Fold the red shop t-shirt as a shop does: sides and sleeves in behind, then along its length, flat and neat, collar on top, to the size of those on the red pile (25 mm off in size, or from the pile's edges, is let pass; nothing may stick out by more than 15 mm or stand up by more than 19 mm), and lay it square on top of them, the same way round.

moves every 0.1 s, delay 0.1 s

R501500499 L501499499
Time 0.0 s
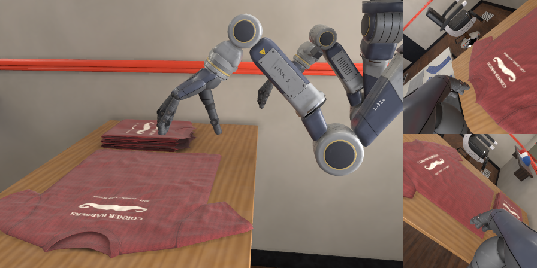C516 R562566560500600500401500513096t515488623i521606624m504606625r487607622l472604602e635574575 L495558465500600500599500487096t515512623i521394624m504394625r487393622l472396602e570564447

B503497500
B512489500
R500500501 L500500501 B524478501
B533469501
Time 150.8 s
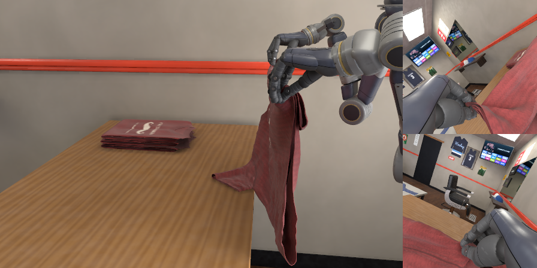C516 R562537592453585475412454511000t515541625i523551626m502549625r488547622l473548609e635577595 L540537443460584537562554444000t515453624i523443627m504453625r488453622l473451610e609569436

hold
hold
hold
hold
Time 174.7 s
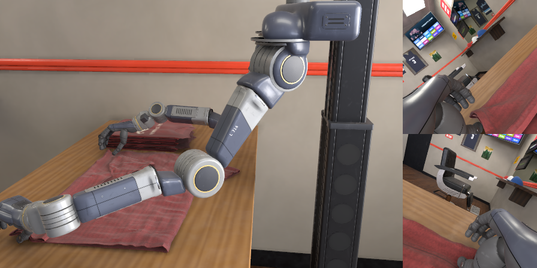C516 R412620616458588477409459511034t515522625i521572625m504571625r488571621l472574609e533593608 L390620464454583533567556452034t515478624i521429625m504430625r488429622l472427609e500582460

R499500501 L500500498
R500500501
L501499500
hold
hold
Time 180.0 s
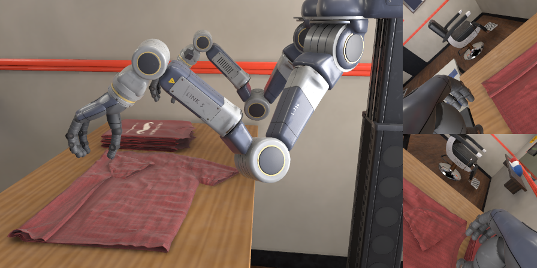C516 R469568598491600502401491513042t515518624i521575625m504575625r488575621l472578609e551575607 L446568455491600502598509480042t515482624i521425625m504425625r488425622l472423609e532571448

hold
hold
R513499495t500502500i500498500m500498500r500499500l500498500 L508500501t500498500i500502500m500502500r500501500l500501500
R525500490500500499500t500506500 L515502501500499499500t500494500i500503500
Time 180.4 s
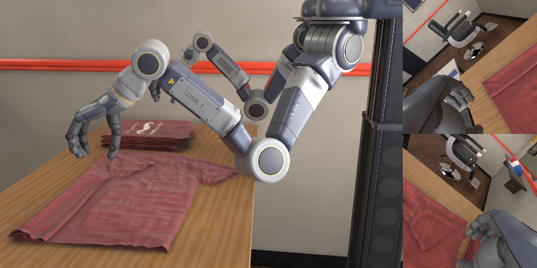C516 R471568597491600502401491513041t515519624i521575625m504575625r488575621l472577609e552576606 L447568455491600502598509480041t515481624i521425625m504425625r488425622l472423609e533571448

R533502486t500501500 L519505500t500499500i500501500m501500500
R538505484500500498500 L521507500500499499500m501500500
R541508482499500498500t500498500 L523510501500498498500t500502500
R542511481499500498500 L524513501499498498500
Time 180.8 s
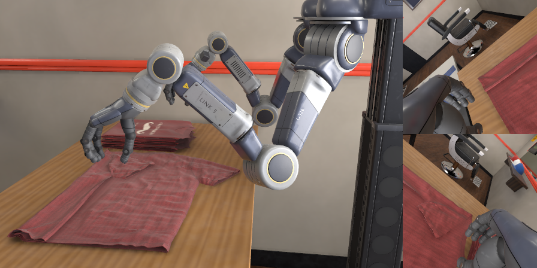C516 R489571589493600501401493513038t515520624i521573625m504573625r488575621l472576609e560582602 L457572455494600502598506483039t515480624i521426625m505426625r488425622l472423609e539576450

R543516481500500497500 L524517501499498498500m499500500
R543519480500499497500 L523520502500498497500
R540521481499499497500 L522523502500498497500
R537524483499500497500 L521524502
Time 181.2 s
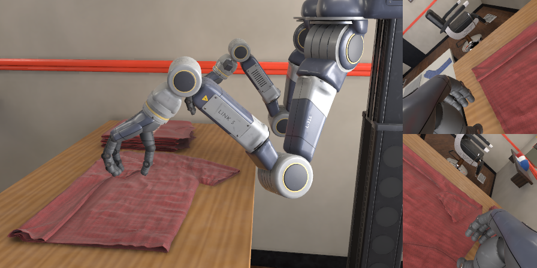C516 R505578582497600500401497512038t515520624i521573625m504573625r488575621l472576609e577589593 L466581456497600501599503485039t515480624i521426625m504426625r488425622l472423609e548582455

R534526485 L518525502499499498500
R531526486500500498500 L516526502499498497500
R527528488 L513527503
R523530490 L511528503
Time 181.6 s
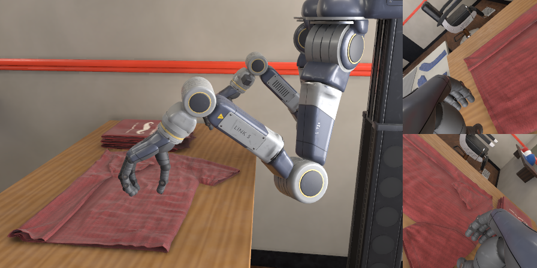C516 R518590575499600500401499513038t515520624i521573625m504573625r488575621l472576609e602590579 L473592457500600500599500487039t515480624i521426625m504426625r488425622l472423609e558587462

R519532492 L510528503
R515533493 L508528503
R511530495e534482481 L506525503
R509524497e524485486 L504520502
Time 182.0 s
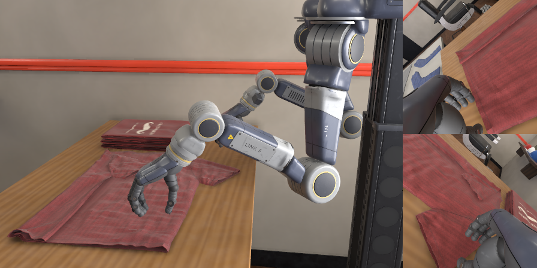C516 R525604572500600500401500512038t515520624i521573625m504573625r488575621l472576609e622582568 L476605458500600500599500487039t515480624i521426625m504426625r488425622l472423609e567590469

R506514498e513491493 L502511501
Re504497498
hold
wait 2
R500507502 L501506500
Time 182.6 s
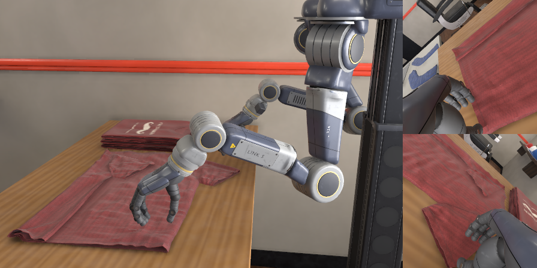C516 R526608571500600500401500512038t515520624i521573625m504573625r488575621l472576609e626580566 L476608458500600500599500487039t515480624i521426625m504426625r488425622l472423609e568590470

R499515503 L501514499
R500520503499500500500 L501520499500499500500
R500522503 L500522499
R500521502500500500500 L500521499
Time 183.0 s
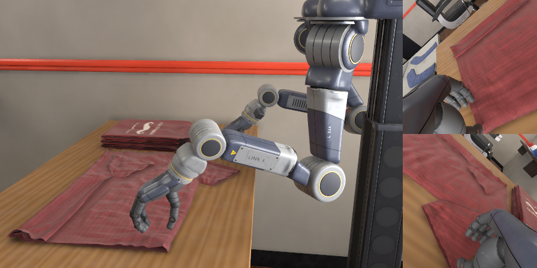C516 R525615573500600500401500512038t515520624i521573625m504573625r488575621l472576609e627579565 L476614457500600500599500488039t515480624i521426625m504426625r488425622l472423609e570591472

R500517502 L501517499
R500510502 L501509499
hold
hold
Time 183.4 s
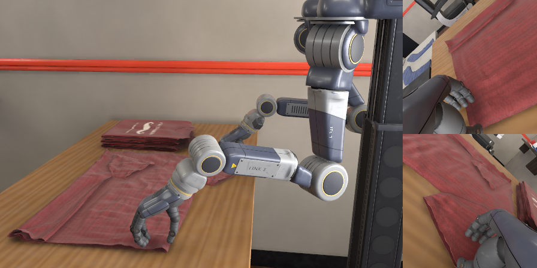C516 R525621573500600500401500512038t515520624i521573625m504573625r488575621l472576609e628579565 L476621457500600500599500488039t515480624i521426625m504426625r488425622l472423609e572591473

hold
L501500501
R501501500 L501502501
L501503500
R501501500 L501503500
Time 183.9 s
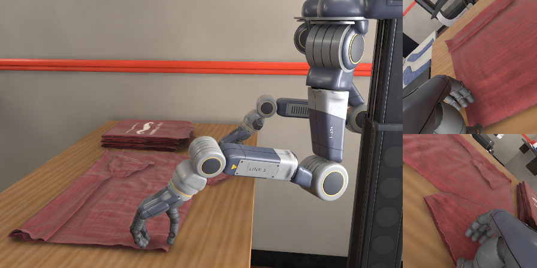C516 R525621573500600500401500512038t515520624i521573625m504573625r488575621l472576609e628579565 L476622457500600500599500488039t515480624i521426625m504426625r488425622l472423609e572591474

R501501500 L501503500
R501501500 L501504500
R501501501 L501504500
R501501501 L501503501
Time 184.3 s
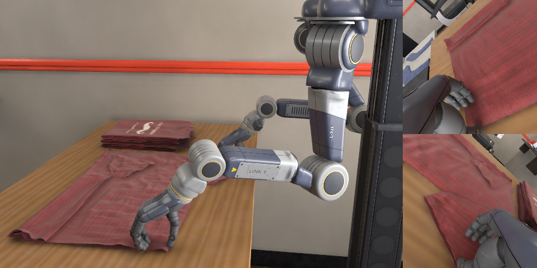C516 R525622573500600500401500512038t515520624i521573625m504573625r488575621l472576609e628579565 L476623457500600500599500488039t515480624i521426625m504426625r488425622l472423609e572591474

R501501500 L501504501
R501501500
R501501500 L502504500m501499501
Li499499500
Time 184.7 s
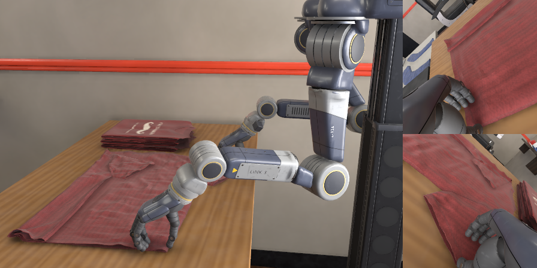C516 R525622573500600500401500512038t515520624i521573625m504573625r488575621l472576609e628579565 L476623457499600500599501488038t515480624i521427625m504427625r488425622l472423609e572591474

hold
R500500500
hold
Rt500505500i500496500m500495500r500495500l500494500 Lt500495500i500504501m500504501r500506500l500505500
Lm500504500
Ri500496500m500495500r500495500l500494500 Li500504500m500505500r500506500l500505500
Rt500504500i500496500m500495500r500495500l500495500 Lt500496500i500507500m500505500r500506500l500505500
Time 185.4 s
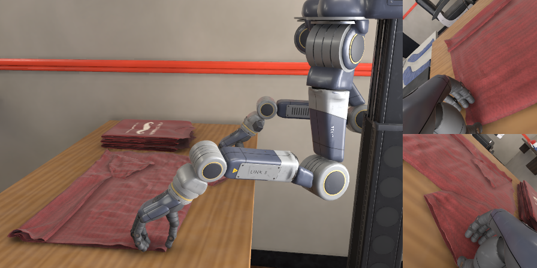C516 R525622573500600500401500512030t515524624i521570625m504569625r488570621l472571609e628579565 L475623457498600500599502488032t515476624i521428626m504430625r488431622l472428609e572591474

Rt500504500i500496500m500495500r500495500l500495500 Lt500496500m500505500r500506500l500505500
Rt500504500i500496500m500495500r500495500l500495500 Lt500496500i500506500m500505500r500506500l500505500
Rt500504500i500496500m500495500r500495500l500495500 Lt500496500i500508499m500505500r500506499l501505500
Rt500504500i500496500m500495500r500495500l500495500 Lt500496500m500505500r500506499l501505500
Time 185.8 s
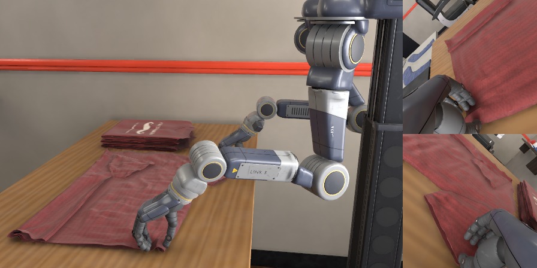C516 R525622573500600500401500512020t515529624i521564625m504562625r488564621l472564609e628579565 L475623457498600500599502488021t515472624i521434626m504436625r488439622l472435609e572591474

Rt500504500i500496500m500495500r500495500l500495500 Lt500496500i500507500m500505500r500506500l500505500
Rt500504500i500496500m500495500r500495500l500495500 Lt500496500i500505500m500505500l500505500
Rt500504500i500496500m500495500r500495500l500495500 Lt500495500i500506500m500505500r500505500l500505500
R501501499t500504500i500496500m500495500r500495500l500495500 L503504500t500495500i500507499m500505500r500506500l500505500
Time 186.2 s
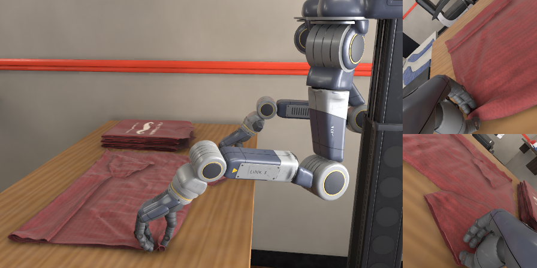C516 R525622573500600500401500512010t515533624i521560625m504557625r488558622l472558609e628579565 L475623457499600500599501488012t515467624i521440626m504442625r488444622l472440609e572591474

Rt500505500i500496500m500495500r500495500l500495500 Lt500495500i500507500m500505500l500505500
R500501500t500505500i500496500m500495500r500495500l500495500 Lt500495500i500506500m500505500r500505500l500505500
R500501500t500505500i500495500m500495500r500495500l500495500 Lt500494500i500503500m500505500r500504500l500505500
R501501500t499505500i500495500m500495500r500495500l500496500 Lt500493500i500501499m500506500l500506500
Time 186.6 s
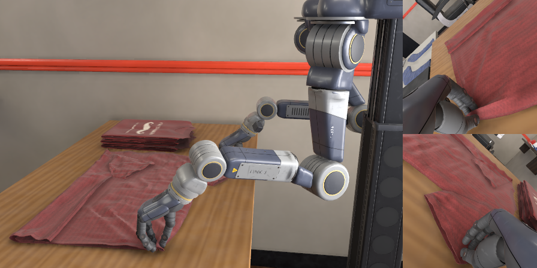C516 R525623573500600500401500512000t516538624i521555625m504551626r488552622l472552609e628579565 L475623457499600500599501488003t515464625i521445627m504446626r487451622l472446609e572591474

R501501500t499505500i500495500r500496500 Lt500491499m500506499
R501502500t500506500i500495500 Lt501487496i500509498m500504498
Rt500506499i500494498 Lt502473488i499517494m500507495
R501503500t500510496m500497498 L502504501t505462480i498524490m501511494
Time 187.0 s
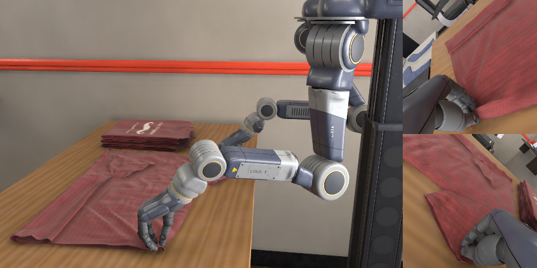C516 R525623573500600500401500512000t515541626i521550626m504548626r488547622l472549609e628579565 L476623457499600500599501488000t515462626i521447626m504448626r487453622l472451609e572591474

Rt502523490i498488495m500493496 Lt505460478i497523489m501512494
Rt505536481i497482491m501490494
Rt506538480i498480491m501491495 L502504501
hold
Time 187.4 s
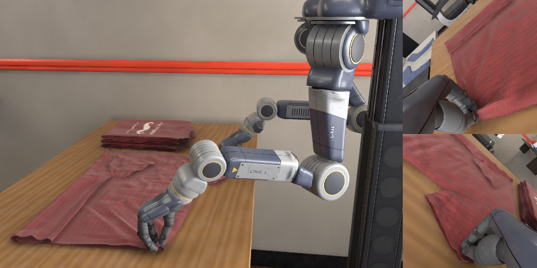C516 R525623573500600500401500512000t514545624i521550625m503545624r488547622l472549609e628579565 L476623457499600500599501488000t515461625i522448626m504447626r487453622l472452609e572591474

hold
hold
R500502500
hold
R500503500
hold
R501502500 L501505500
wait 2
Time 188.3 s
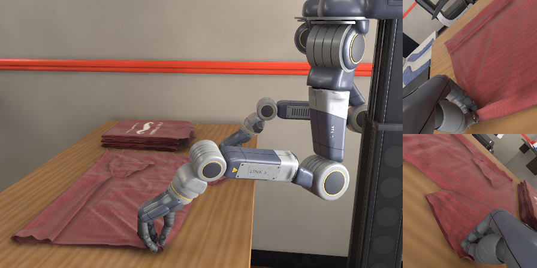C516 R525623573500600500401500512000t514547623i521550626m504545625r488547622l472549609e628578565 L476623457499600500599501488000t515461625i522448626m504447626r487453622l472452609e572591474

L502504500
hold
R500503500
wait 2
R497498501 L500503501
R493494501 L498501501
R488488501 L497498501
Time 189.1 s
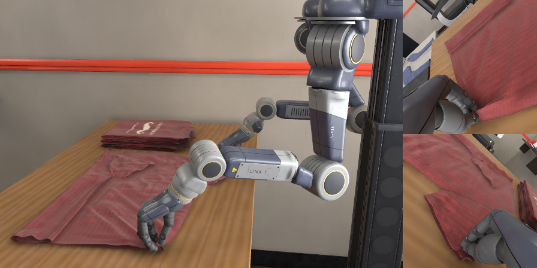C516 R524622573500600500401500512000t514547623i522551626m504545625r488547622l472549609e626580566 L475623457500600500599500488000t515461625i522448626m504447626r487453622l472452609e572591474

R486484502 L496495501
R485483503 L495493501t505461479
R485482502 L495492501
R485482502t501496501i499500500m500505501r500504500l500504500 L495492501500500499500
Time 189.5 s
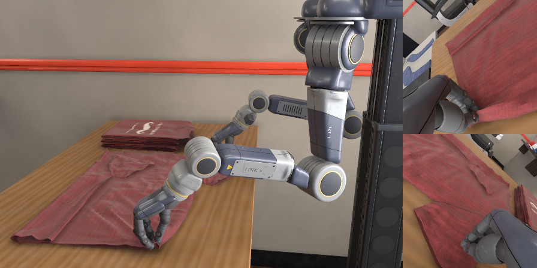C516 R517615574500600500401500512000t514547623i522551626m504545625r488547622l472549609e617585570 L473621457500600500599500488000t515461625i522448626m504447626r487453622l472452609e569591472

R486484502500500499500 L496492501
R489486501 L497493501
R492489501t501503499i499495498m500502500 L498495501
R496494501t501505498i499493497m500501500
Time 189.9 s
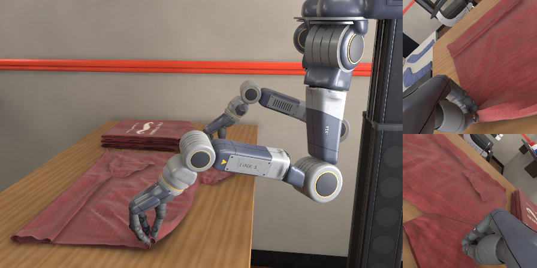C516 R511609575501600500401501513000t515546624i521553626m504547624r488551622l472553609e608589575 L471618457501600500599499488000t515461625i522448626m504447626r487453622l472452609e567590470

Rt501503498i500495498m499502500
Rt500499499i500496499m499503501 L501499500
Rt500500499i500496499
hold
